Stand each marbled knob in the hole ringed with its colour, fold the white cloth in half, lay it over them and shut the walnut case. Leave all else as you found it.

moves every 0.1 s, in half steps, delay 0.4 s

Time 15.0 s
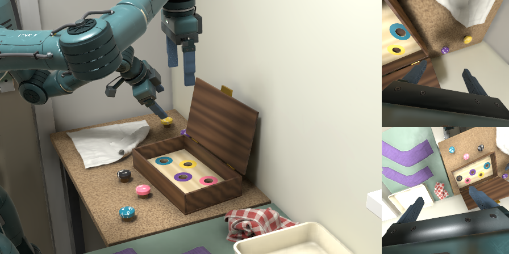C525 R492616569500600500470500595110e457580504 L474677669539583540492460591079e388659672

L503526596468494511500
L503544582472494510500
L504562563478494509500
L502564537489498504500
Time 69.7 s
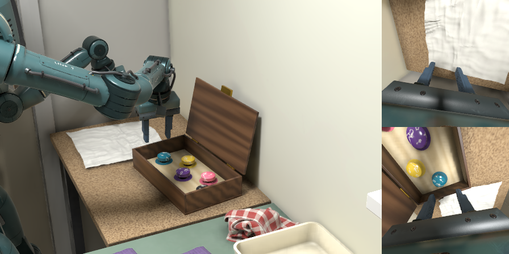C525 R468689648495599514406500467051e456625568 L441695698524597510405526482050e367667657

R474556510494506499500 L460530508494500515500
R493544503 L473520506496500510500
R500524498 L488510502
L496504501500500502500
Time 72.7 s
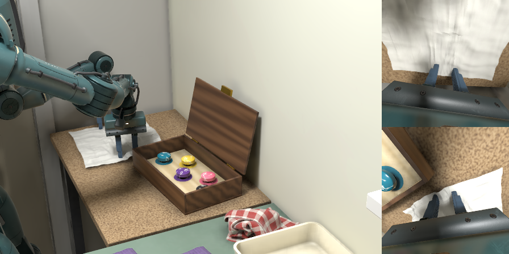C525 R450710655500600500402500481029e443632584 L428712701499600500402499481027e367667662

R498506498500500502494
L504506501500500498507
R496508499
R496508499498500500504
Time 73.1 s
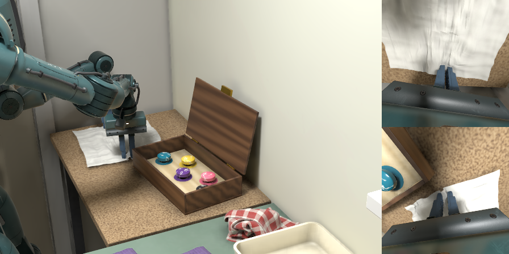C525 R450710655500600500402500481010e443632584 L429712701499600500402499481000e367667662

R496504499500500500495 L498504500500500500495
R498500500500500502500 L498500500
hold
R498502500 L500504500
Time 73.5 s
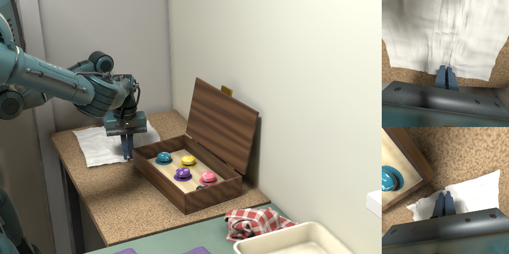C525 R450710655500600500402501481004e443632584 L429712701500600500402500481004e367667661

R498504500
hold
hold
L500488500503500496500
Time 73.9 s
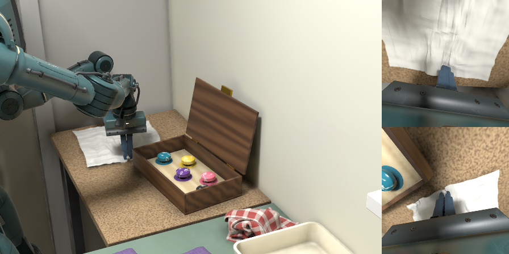C525 R450710655500600500402500481002e443632584 L429712701500600500402500481000e367667661

L502476498504502490540
L508478499503502492540
L512488502501500496540
L516494502500498498540
L514498500500500500535
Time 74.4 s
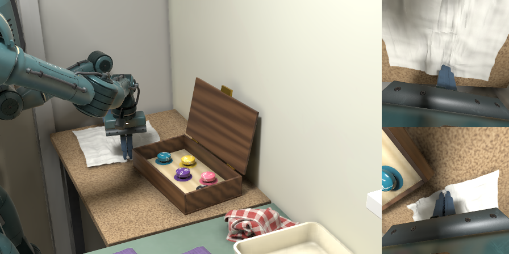C525 R450710655500600500402500481002e443632584 L429711701501600501402501481000e366667661

L510502500
L506508501500500502500
L504512501497500506500
L502514500497500508500
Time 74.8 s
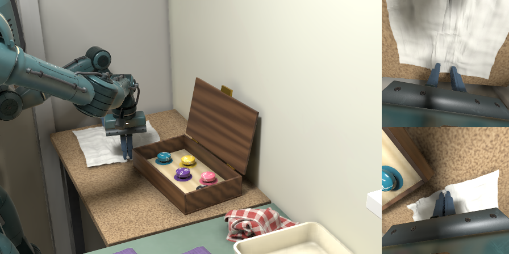C525 R450710655500600500402500481002e443632584 L432707701506600502402506481034e367667661

L500514502497500508500
L500516502496500510500
L500510500
hold
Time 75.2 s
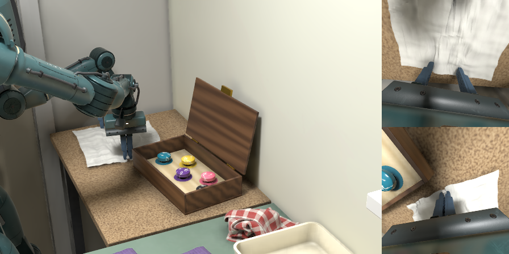C525 R450710655500600500402500481002e443632584 L433709701503600501402503482056e369667662

hold
hold
L500502500
L500504500
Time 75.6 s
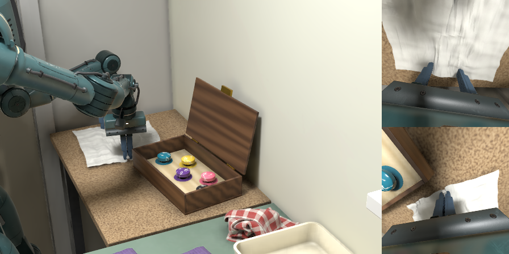C525 R450710655500600500402500481002e443632584 L433712701498600499402497482056e371666663

L500506500
L500508500
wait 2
L500508500498500500490
L500508500498500500490
L500508500500500500490
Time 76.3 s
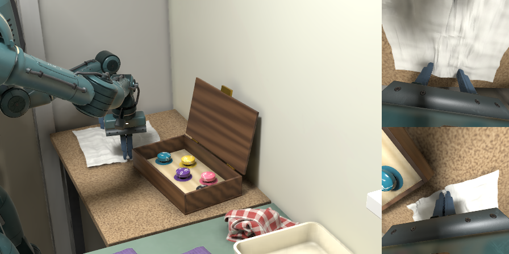C525 R450710655500600500402500481002e443632584 L433712701498600499402498482056e371666663

L500506500500500500490
L500506500500500500490
L500506500500500500490
L500506500500500500490
L500508500498500500490
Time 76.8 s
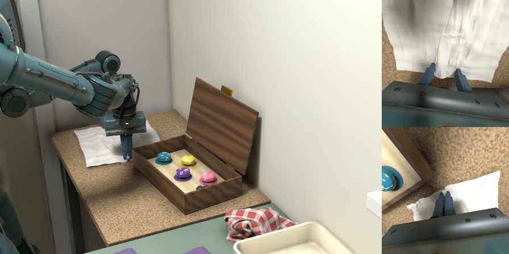C525 R450710655500600500402500481002e443632584 L433712701498600499402498482045e371666663

L500508500498500500490
L498506500500500502490
L498506500500500502491
L496508499500500500496
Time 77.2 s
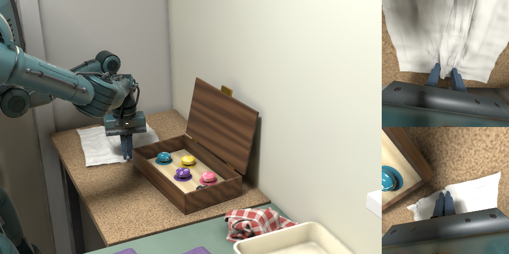C525 R450710655500600500402500481002e443632584 L433712701498600499402498482027e371666663

hold
hold
L498506500
L498502500
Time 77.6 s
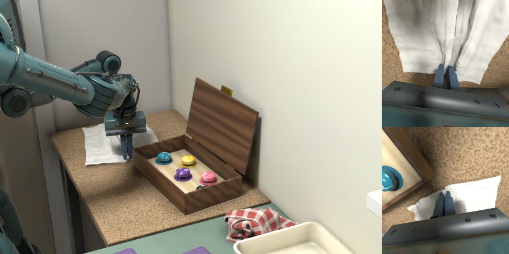C525 R450710655500600500402500481002e443632584 L433712701498600499402498482009e372666663

L496500499
L498502500500500502495
L500504500
L500504500
hold
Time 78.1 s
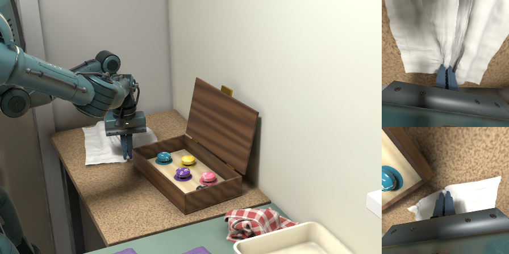C525 R450710655500600500402500481002e443632584 L433712701498600499402498482003e371666663

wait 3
R501488496503502492500 L500488498501500492500
R501468494506504485500 L501470494505502483500
R503452492507506479500 L503452492508504477500
R505444491508506477500 L504444490510506475500
R505442491508506475500 L504440490510506473500
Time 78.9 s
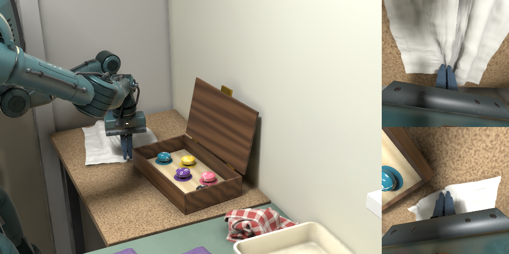C525 R450710655500600500402500481002e443632584 L433712701497600499402497482002e371666663

R506440489508504475500 L504438488510504473500
R508436485508504475500 L506436485508504473500
R515428480508502473500 L510430477506504473500
R523418471509500471500e533458471 L515420468507502471500
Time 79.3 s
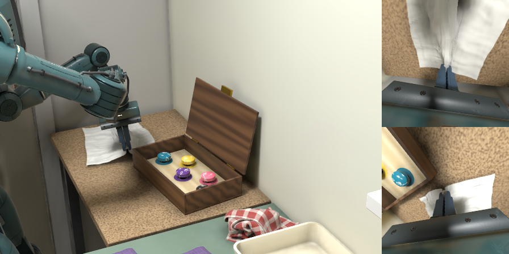C525 R450700654514599506402515485002e449630577 L433702700513599504402514485002e365667659

R530412462508498473500e536452463 L521410459505500468500e486500488
R542418454508496477500e536454449 L530416450500498472500e494502501
R551430447507494481500 L540430441497498477500e517500497
R564452439504494490500 L553452433494500487500e530498503
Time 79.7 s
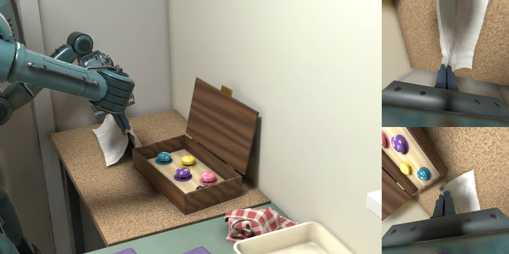C525 R453683649537592513408538489002e457622570 L435685696537592510408538490002e360668652

R575474435498492498500 L561474431491500495500e541496506
R579492435497492504500 L567490432488498500500e549494512
R579500437497492508500 L572500430486498502500e554492519
R583502438496492510500 L571504432485500504500e559488513
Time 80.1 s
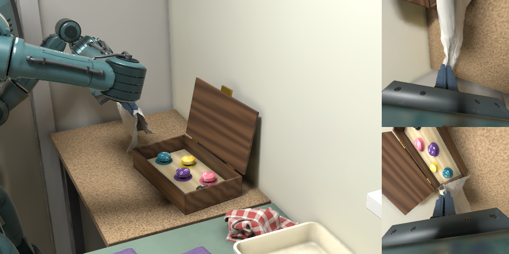C525 R463666639550584520416553489002e465613556 L443668684554584512417555488002e362668652

R584504440494494511500 L571504434485500506500e564484508
R586506443494494511500 L575504437485498508500e566480502
R586506445494492511500 L576506441485498508500e569476488
R586506445494492513500 L574506441483498507500e567472474
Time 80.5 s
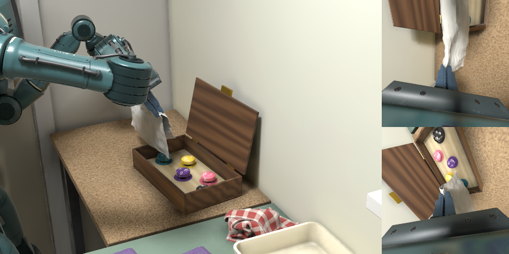C525 R478664626547586521415551484002e467609541 L457666671553584506417553483002e371667654

R581506450494494513500 L571506444483498507500
R565504460495494509500 L558504454487498506500
R545504471495496505500 L541502468491498505500
R523500485 L521502485
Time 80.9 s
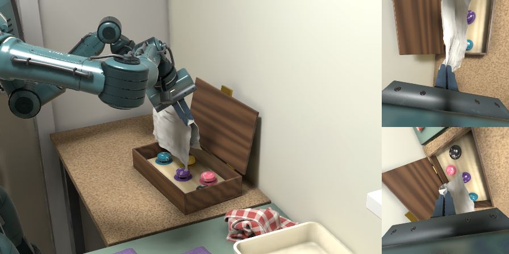C525 R500665612537591520412541476002e466604528 L475667655547588496414545476002e389661653

R507500497
L500500500
hold
L500500500
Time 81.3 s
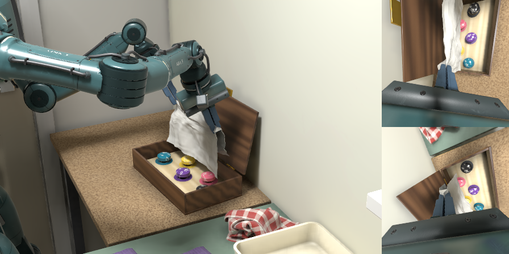C525 R513666604530594517410534472002e466603527 L486668646543589490413539471002e398656649

hold
hold
hold
hold
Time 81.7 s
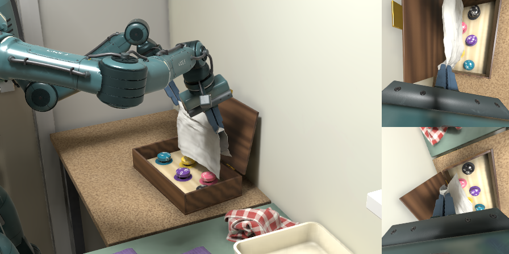C525 R513666605530594517410534472002e466603527 L486668646544589489413539471002e398656649

hold
hold
hold
hold
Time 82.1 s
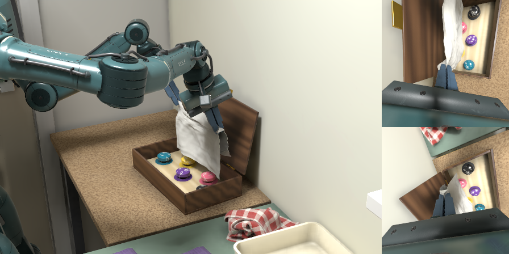C525 R513666605530594517410534472002e466603527 L486668646544589489413539471002e398656649

hold
R510520504497498504500 L511520506498500502500
R517540509497498506500 L519540511497500504500
R513552508497500506500 L515550510497500504500
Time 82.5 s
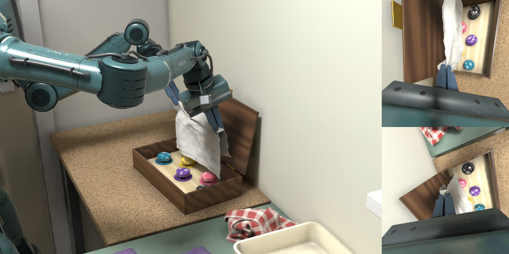C525 R513666605530594517410534472002e466603527 L486668646544589489413539471002e398656649

R500554500497500504500 L502554502
R481552489 L483552491500500502500e471518506
R467548481 L466548483e459524518
R461546478 L463546478e454524521
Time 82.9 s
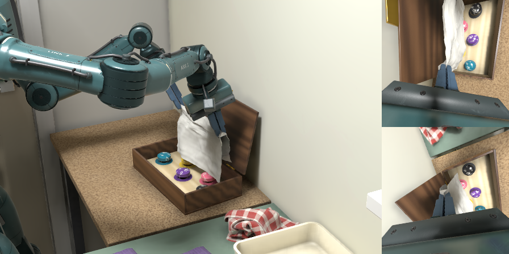C525 R515672606527595516410531471002e466607532 L489674648542590488412537471002e398656650

R461546480500500502500 L463546478e456522523
R463544480 L465544480498502502500e459518514
R465542480500500502500 L467544481e464514500
R467542481497500504500 L467544481497500504500
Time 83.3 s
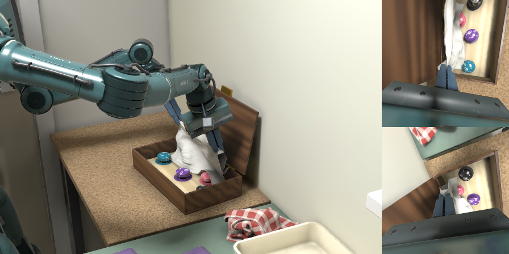C525 R512682604526595515409530470002e465611530 L485684646541590488412536471002e392659651

R466542483 L466544483
R468540483 L470540483500500502500
R474532486500500502514 L474532486500500502514e475508506
R485520492 L485518492e486504512
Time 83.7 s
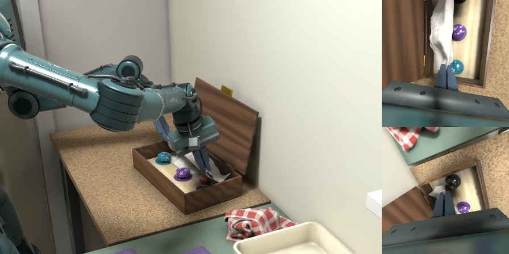C525 R504692599525596515409529470002e462615525 L477694641540591487411535471002e383663654

hold
L500502500
R498496500 L500498500
R494476497 L491478505
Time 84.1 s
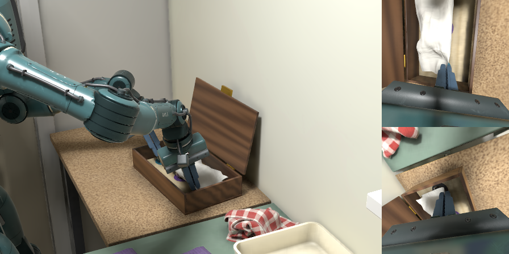C525 R497700595524596514408527470004e460618522 L471702637539591486411533470005e376666653

R491452495 L480456509500500500534
R485432494e504462474 L474442524502496502500
R486422498500498500514 L475440541501490506500
R503424519498496498500 L487456569505480509500
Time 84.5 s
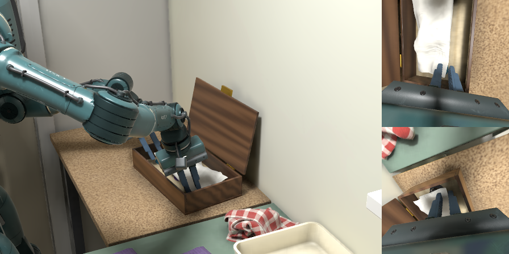C525 R496701595523596514408527470016e460619522 L470703637538591486411533470016e376666653

R521428544499494496500 L497478595506472513500
R535434562501492494500 L504488606508468515500e531490535
R543438572501492494500 L504490606508468515500
R545440574499492492500 L502490604508470513500
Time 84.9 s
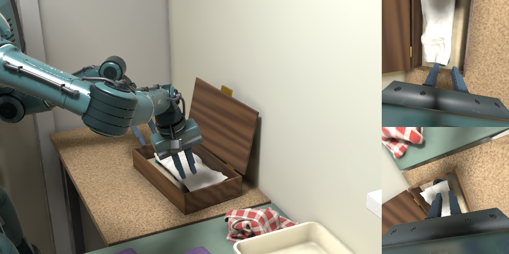C525 R494687594524596514409527469022e461612517 L465691642537592488411532467035e374666655

R545442576501490492500 L501492599508470513500
R545442574501490492500 L502494579506476511500
R545440574501490492500 L502496555503482509500
R543442574501492492500e507470574 L500498528
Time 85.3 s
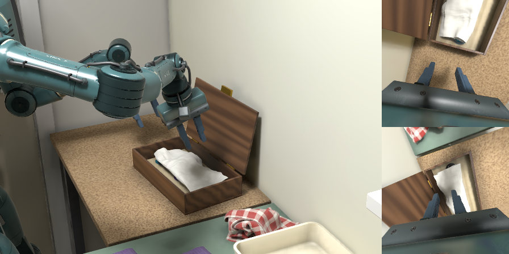C525 R501670608527595516412531464030e466605530 L465687667527596502419524447050e382663663

R542446569499492492500e502468575 L501498508502498500500
R534456556501492492500
R524468538501494494500
R513484520
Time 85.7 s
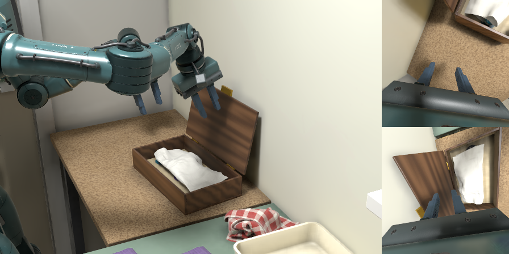C525 R510659623531593518416536458030e468602542 L465686682519598509426520436050e386661667

hold
hold
hold
hold
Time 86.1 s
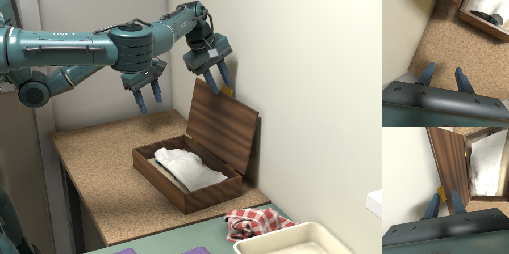C525 R517649635534592520421540454030e468596556 L465686683518598510427520435050e387661667

L504504488500508500486
L510506477500518500500
L513510466498526500500
L517510458498532500500e503498505
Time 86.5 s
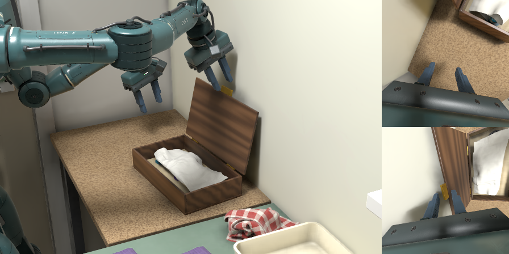C525 R517648636535592520421540454030e468596557 L465686683518598510427521435050e387661667

L517512454500536500500
L517512456500536502500
L516510460500536502500
L516508464500536500500
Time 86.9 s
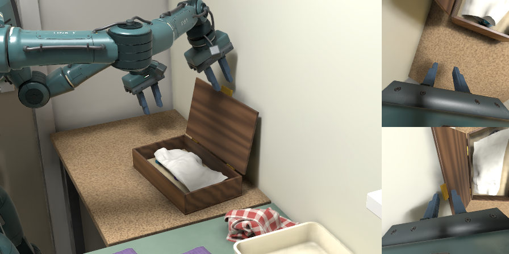C525 R517648636535592520421540454030e468596556 L467688677520598506418520447036e387660667

L511508467502536500500
L508508473504536501500
L510506477504536501500
L509504483504534501500
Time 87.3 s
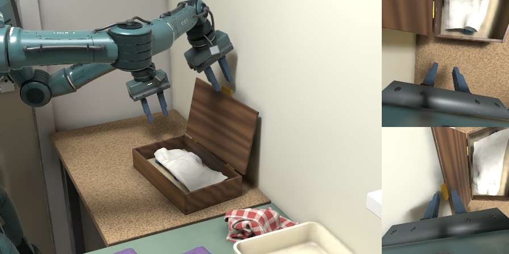C525 R517648636535592520421540454030e468596556 L471690668520598500406519472036e389659667

L504504486506534501500
L502502490508534499500
L504502490508534499500
L504502490508534501500
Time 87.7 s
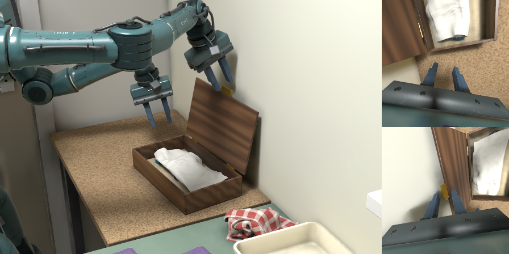C525 R517648636535592520421540454030e468596556 L473691663519598497402519496036e391659668

L503502492508534501500
L503502492508536501500
L503502492508536499500
L503502492508534499500
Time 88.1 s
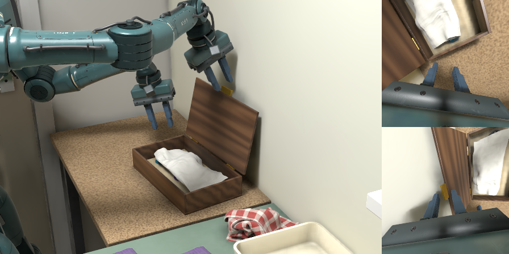C525 R517648636535592520421540454030e468596556 L474692660519598497404519522036e392657671

L503502492508534501500
L504502490508534501500
L504502490508534499500
L503502492508534499500
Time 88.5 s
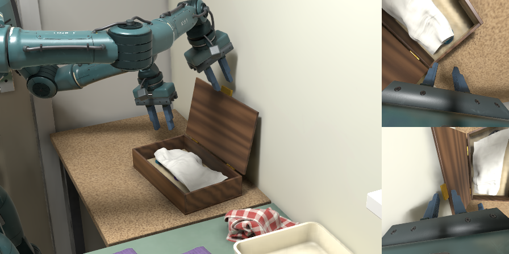C525 R517648636535592520421540454030e468596556 L475693658518598498416516551036e393656674

L503502492508534501500e510488516
L503502492508532501500
L503502494508526501500
L501502494504518501500
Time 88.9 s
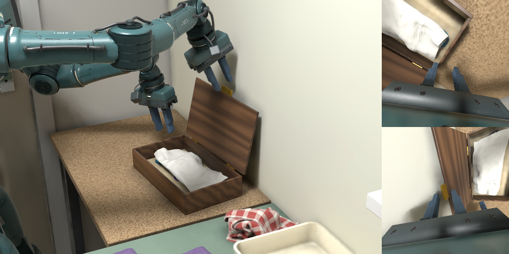C525 R517648636535592520421540454030e468596556 L475693657517599499430513570036e395654675

L500500498502510500500
hold
hold
L500514500
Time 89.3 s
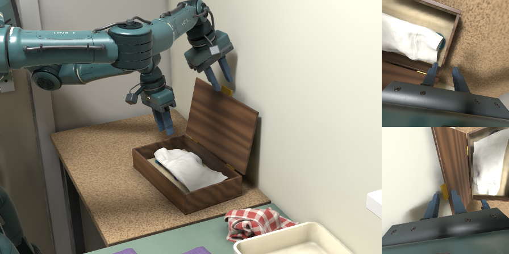C525 R517648636535592520421540454030e468596556 L476694655516599501450507586036e397652678

L502530500
L502538500502500500500
L500536502
L500534500
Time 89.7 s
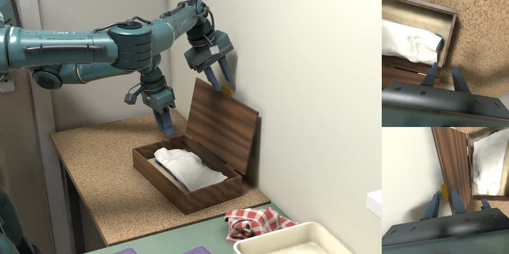C525 R517648636535592520421540454030e468596556 L476694655516599501453507588036e397652678

L500530498
L501522496502498500500
L503516492504498501500
L505510491504500501500
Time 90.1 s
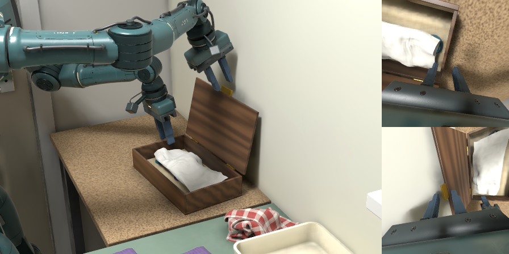C525 R517648636535592520421540454030e468596556 L476702656516599502452506588036e396653677

L505506491504500503500
L503508494
L501510496
hold
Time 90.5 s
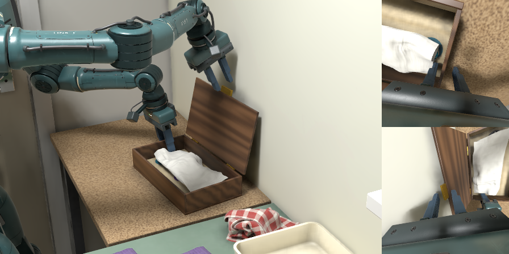C525 R517648636535592520421540454030e468596556 L476706655516599504452504587036e396654675

L498502500
hold
hold
hold
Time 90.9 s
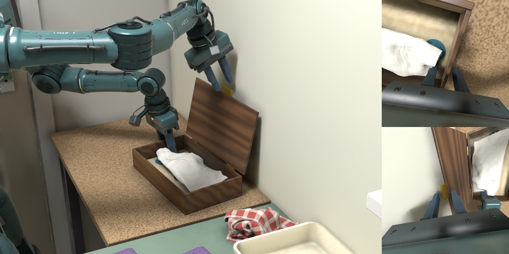C525 R517648636535592520421540454030e468596556 L477708653515599505452502588036e398653673

L500502500
L500504502
L499504506
L498504512
L500504516
L500504516
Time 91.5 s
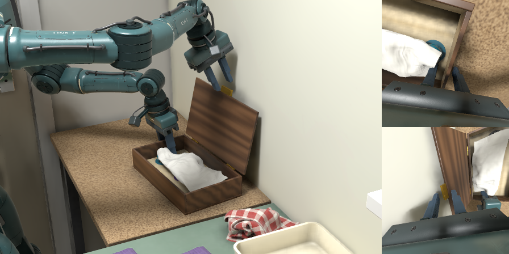C525 R517648636535592520421540454030e468596556 L477708653515599505452503588036e397653673

hold
hold
hold
hold
